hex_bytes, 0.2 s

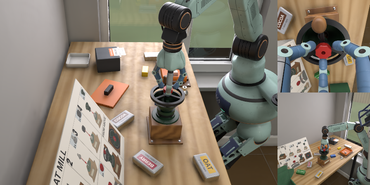R 116 593 837, 1 100 0, 83 0 -56, 37, tips 0 -26 147, 23 14 147, -24 12 147. Base. Camera 792, 2 59 81, 100 -3 0

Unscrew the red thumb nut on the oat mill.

8017FF7E97FB7F3D64BB68007F480080080080080280D801800800800
